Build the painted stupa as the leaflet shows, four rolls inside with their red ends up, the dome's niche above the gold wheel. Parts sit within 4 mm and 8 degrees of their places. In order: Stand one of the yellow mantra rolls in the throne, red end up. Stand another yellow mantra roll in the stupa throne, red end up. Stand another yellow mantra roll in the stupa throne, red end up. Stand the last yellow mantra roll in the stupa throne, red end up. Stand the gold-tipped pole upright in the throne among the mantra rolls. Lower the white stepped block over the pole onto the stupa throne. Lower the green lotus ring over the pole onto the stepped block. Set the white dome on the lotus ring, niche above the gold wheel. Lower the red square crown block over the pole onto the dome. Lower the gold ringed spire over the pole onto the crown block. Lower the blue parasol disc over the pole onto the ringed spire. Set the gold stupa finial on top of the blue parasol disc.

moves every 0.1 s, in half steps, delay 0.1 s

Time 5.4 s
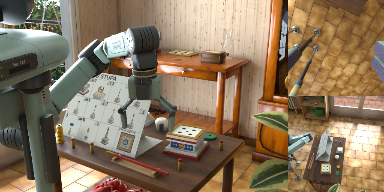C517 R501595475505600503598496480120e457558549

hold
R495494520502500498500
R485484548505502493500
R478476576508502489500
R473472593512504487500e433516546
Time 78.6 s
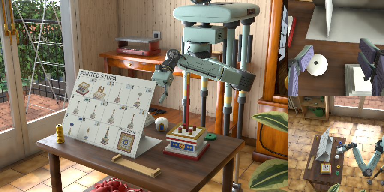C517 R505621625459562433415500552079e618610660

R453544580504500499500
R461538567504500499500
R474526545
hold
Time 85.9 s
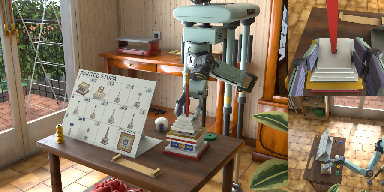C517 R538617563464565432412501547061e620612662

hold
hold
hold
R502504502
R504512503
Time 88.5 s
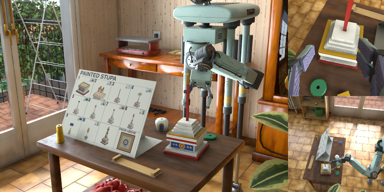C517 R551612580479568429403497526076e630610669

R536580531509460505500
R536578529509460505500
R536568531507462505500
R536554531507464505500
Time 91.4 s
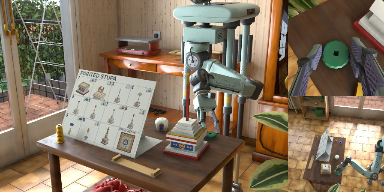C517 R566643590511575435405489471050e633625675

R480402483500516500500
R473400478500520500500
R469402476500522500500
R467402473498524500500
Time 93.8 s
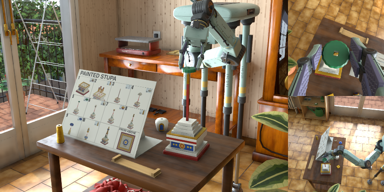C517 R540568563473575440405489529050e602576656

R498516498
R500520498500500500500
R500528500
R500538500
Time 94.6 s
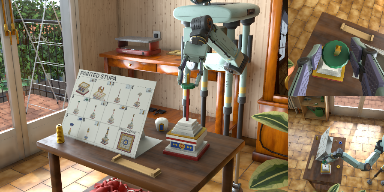C517 R539585562473575440405489529050e606587655

R500604500
R500604500
R500588500
R500568500
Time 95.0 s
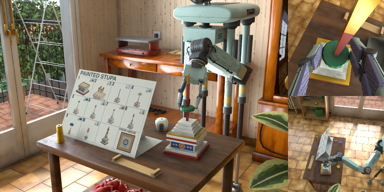C517 R539608562473575440405489529050e612601656

R500544500
R500524500
R500510502
hold
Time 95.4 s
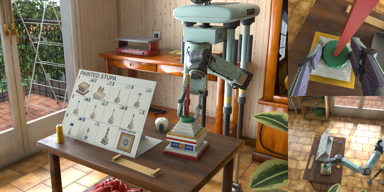C517 R539616562473575440405489529050e613607658

hold
hold
R500500500500500500525
hold
hold
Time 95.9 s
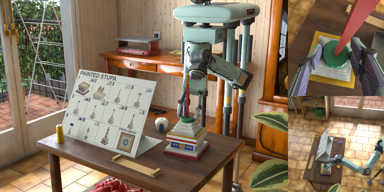C517 R539616562473575440405489529052e613608658

hold
hold
hold
hold
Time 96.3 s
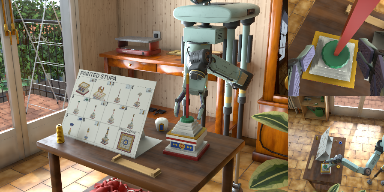C517 R539616562473575440405489529076e613608658

hold
R505492511
R516478532
R517472557
R508478578500500498500
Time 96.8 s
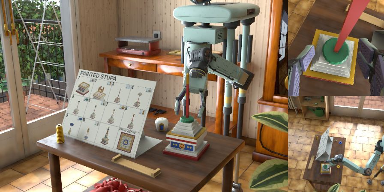C517 R540614565473575440405489529076e616607659

R489498585501500496500
R470522585501498494500
R457536583501498494500
R453540580501498494500e494524499
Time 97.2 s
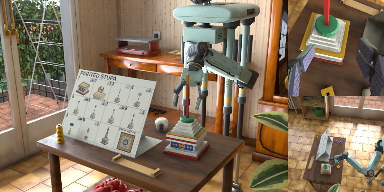C517 R538613583475575439404491528076e622609663

R453540582501498494500
R453540582501498494500
R455538581501500494500
R455540581501500494500
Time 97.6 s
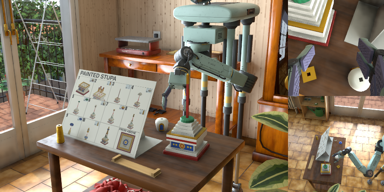C517 R528622600479576438404496527076e620613662

R458536573501498494500
R464528560
R477520539501500496500
R489510519
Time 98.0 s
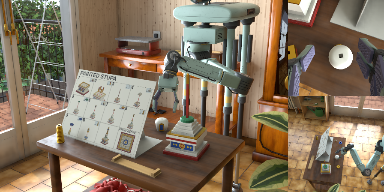C517 R519629616483576438403499526076e614614659

hold
hold
hold
R501520494
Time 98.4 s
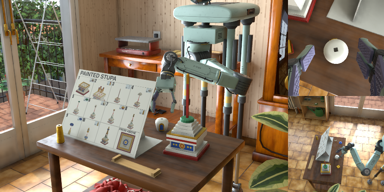C517 R517630618483577438403500526076e613614658

R499538490
R498548488
R497546490
R499536494
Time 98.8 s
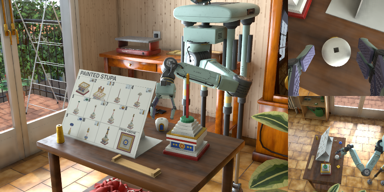C517 R517639616484577438403500526076e613618659

R501526496
R500512500
hold
hold
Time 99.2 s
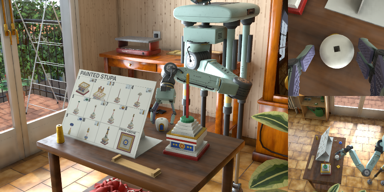C517 R517643616483577438403500526076e614621660

R500500500
R500500500500500500460
R500500500500500500460
R500500500500500500460
R500500500500500500460
R500500500500500500460
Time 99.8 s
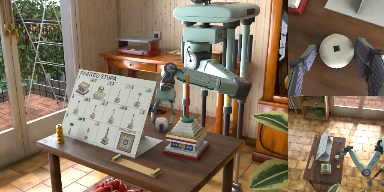C517 R517643616483577438403500526064e614621660

R500500500500500500460
R500500500500500500490
R500500500500500500490
R500496500500500500490
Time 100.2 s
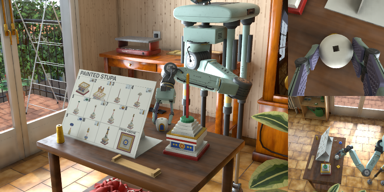C517 R517643616483577438403500526056e614621660

R500470498
R505438493500502500500
R515416480500506500500
R527410467500508500500
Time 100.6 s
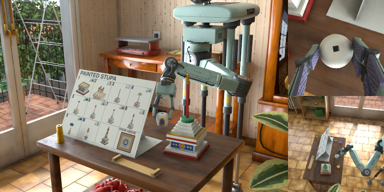C517 R518634615483577438404500527056e614617659

R536408456500510502500
R537414452500514502500
R539414449500514500500
R539416451498512500500
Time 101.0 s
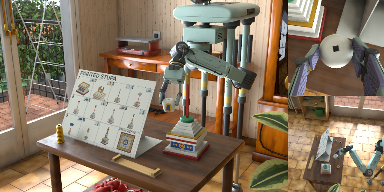C517 R525615605477577441407500536056e618608661

R539416451498514500500
R539416451498514500500
R539414451498512500500
R539416453498512500500
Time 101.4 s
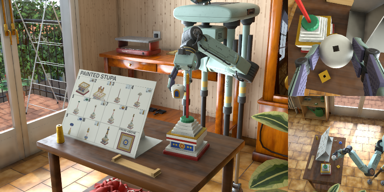C517 R534597594471577443411500546056e621599662

R539416451500514500500
R539414449500514500500e481458493
R537414450498512502500
R537418452498512502500
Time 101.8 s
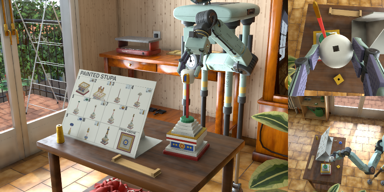C517 R543578583465577447416500555056e619589661

R534428460498510500500
R524446469498508500500
R513470482
R505490495
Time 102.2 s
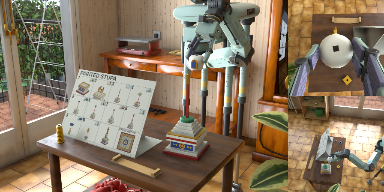C517 R549564576461577450421499561056e613579660

hold
hold
hold
hold
R482500481
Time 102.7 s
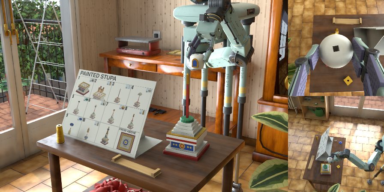C517 R549564575461577449421500561056e613578660

R467500461
R460500452
R464500455498502500500
R472500466
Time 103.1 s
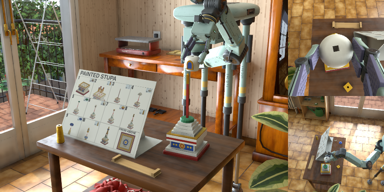C517 R543564567461577450421500561056e605575657

R479502477
R488506486
R497508496
R500512498
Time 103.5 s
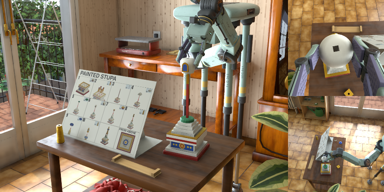C517 R539565563461577450421500562056e598574656

R500518500
R500528500
R500536500
R500548502
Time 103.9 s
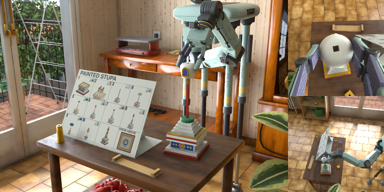C517 R539570562461577449421500562056e601577655

R502564502
R502580500e525564497
R500592500e524570499
R500596500
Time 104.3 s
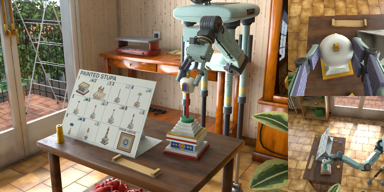C517 R539586563461577449421500562056e606588655

R500590500
R502580500
R500562500
R502542500
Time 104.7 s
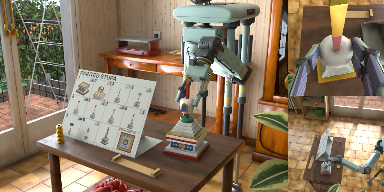C517 R539605562461577449421500562056e611601656

R500522502
R500510502
hold
hold
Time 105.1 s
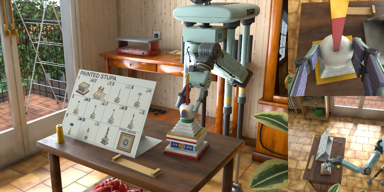C517 R539609563460576449421500562056e612605657

R500504500502500500516
hold
R500502500
hold
hold
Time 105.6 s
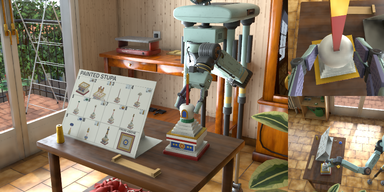C517 R539610563460577450421500562069e612605657

hold
R509492511
R526476532
R536464551500494498500
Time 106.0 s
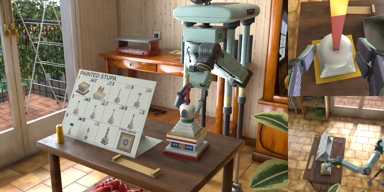C517 R540609563460577450421500562072e613605657

R535462567503484496500
R527478570506474497500
R516502565509468495500
R506534557509466495500
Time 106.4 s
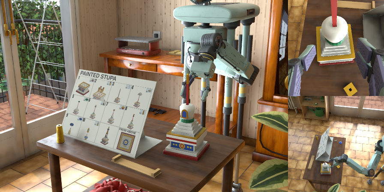C517 R547602577467578447415500552072e622602662

R505566553509466495500e513530510
R503586553508468497500
R503592551508468497500
R505588551510468497500
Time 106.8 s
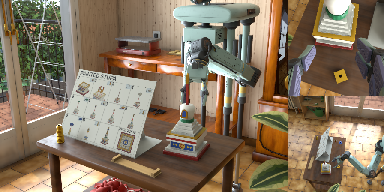C517 R548615589483582445404500529072e625607665

R505580555510468499500
R503564551508470499500
R502550545508472499500e506498503
R502532531506482499500e506480501
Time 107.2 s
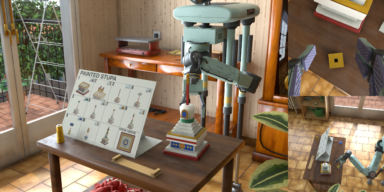C517 R549632600497585447400500506072e626615667

R502512512
R500502502502498500500
hold
hold
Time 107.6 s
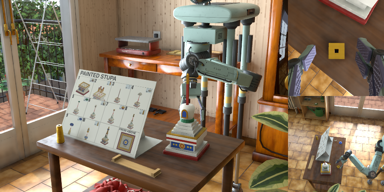C517 R549636604501586449400500497072e627613667

R500526500500500500482
R500548500
R498550500
R500536500
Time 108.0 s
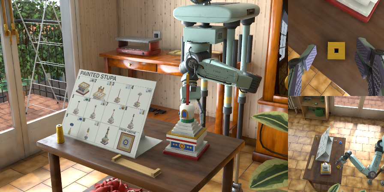C517 R549641604501586450400500497067e628615668

R500518500
hold
hold
R500500500502500500460
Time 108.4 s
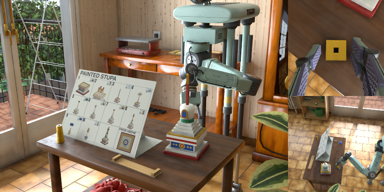C517 R549646604501586449400500497054e628618669

R500500500500500500460
R500500500500500500460
R502500500500500500460
R500500500500500500460
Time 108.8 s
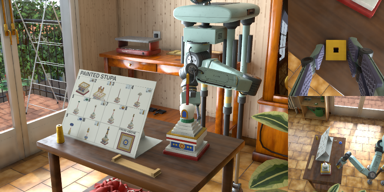C517 R549646604501587450400500497038e628618668

R500500500500500500464
R500496500
R500468498500502500500
R499436494500504500500
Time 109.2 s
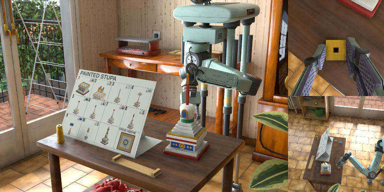C517 R549645604501587450400500497035e628618668

R498414484500508500500
R494402469500514500500
R493402461500518500500
R494402455500518500500
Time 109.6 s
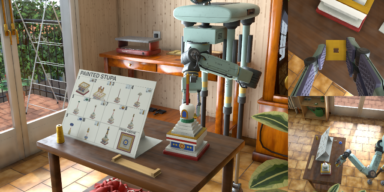C517 R548625599497587450400500505035e626608665

R492404455498520500500
R492404455498520500500
R492406455498520500500
R492404455498520502500
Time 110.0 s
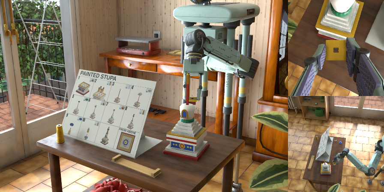C517 R547604589490587452402500520035e621595662

R492402453498520502500
R494404455498520500500
R494404455498520500500e445444487
R494406457498520500500
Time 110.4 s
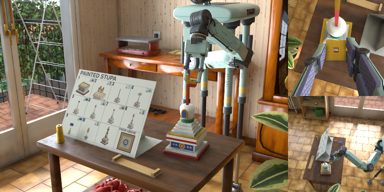C517 R545583579482587454406500535035e612582659

R493418461498518500500
R496438471498512500500
R498464484
hold
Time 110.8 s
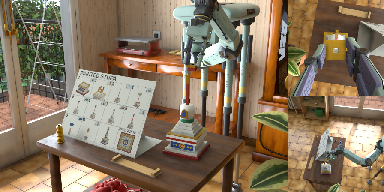C517 R544567572476587456411499546035e599570657

R500500498498500500500
hold
R498500498
R488502482
